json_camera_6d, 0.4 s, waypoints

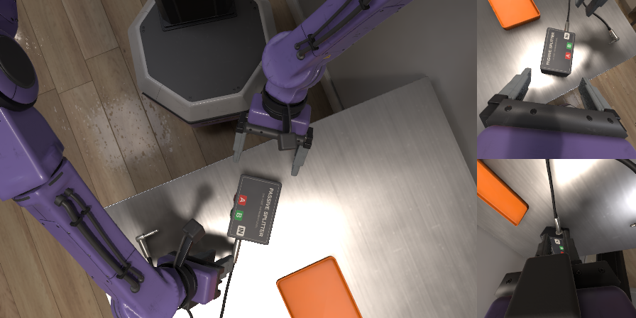R -35 179 794, 44 -4 90, -89 -18 42, 26. L 50 1 802, -14 68 72, -97 -23 2, 94. Camera 897, 0 -6 -100
{"right": {"position": [-0.035, 0.179, 0.794], "rotation": [-0.148, 0.982, 0.117, -0.888, -0.184, 0.421], "gripper": 0.026}, "left": {"position": [0.050, 0.001, 0.802], "rotation": [-0.176, 0.702, -0.691, -0.974, -0.227, 0.017], "gripper": 0.094}}

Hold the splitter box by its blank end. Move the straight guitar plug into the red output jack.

{"right": {"position": [-0.007, 0.180, 0.864], "rotation": [-0.154, 0.982, 0.112, -0.887, -0.187, 0.421], "gripper": 0.026}, "left": {"position": [0.041, 0.047, 0.861], "rotation": [-0.183, 0.706, -0.685, -0.972, -0.236, 0.016], "gripper": 0.094}}
